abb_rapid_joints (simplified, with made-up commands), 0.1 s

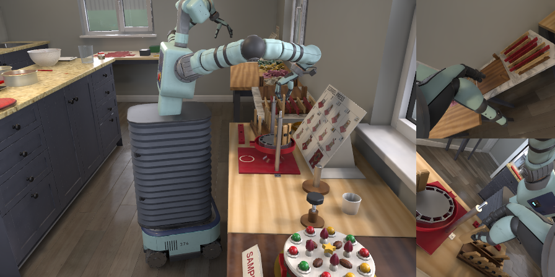R joints 110 76 -106 81 -99 138 -17, 454 -364 237, 0 1 -100, -97 23 0, 5, tips 13 30 105, 17 48 105, 3 47 106. L joints -9 100 64 110 138 -116 66, 378 415 429, 0 0 -100, -100 0 0, 81, tips 13 10 103, 18 -89 104, 3 -90 105. Torso joints 203. Base. Camera -134 -1648 629, 18 91 -39, 98 -20 -2
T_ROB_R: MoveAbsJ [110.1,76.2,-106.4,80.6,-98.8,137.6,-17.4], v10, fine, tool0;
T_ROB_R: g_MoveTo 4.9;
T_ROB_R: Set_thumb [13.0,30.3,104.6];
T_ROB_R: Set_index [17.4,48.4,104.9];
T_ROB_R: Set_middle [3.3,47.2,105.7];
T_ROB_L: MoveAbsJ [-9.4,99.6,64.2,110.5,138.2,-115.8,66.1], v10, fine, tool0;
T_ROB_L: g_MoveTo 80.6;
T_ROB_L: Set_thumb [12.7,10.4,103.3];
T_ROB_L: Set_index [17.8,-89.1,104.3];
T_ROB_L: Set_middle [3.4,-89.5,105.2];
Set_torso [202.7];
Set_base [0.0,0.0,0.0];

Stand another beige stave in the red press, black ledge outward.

T_ROB_R: MoveAbsJ [112.1,79.7,-112.9,76.0,-104.2,141.7,-28.9], v400, fine, tool0;
T_ROB_R: g_MoveTo 0.0;
T_ROB_R: Set_thumb [13.8,45.1,98.9];
T_ROB_R: Set_index [17.4,39.8,101.6];
T_ROB_R: Set_middle [3.7,41.4,102.8];
Set_base [0.0,-0.1,0.0];
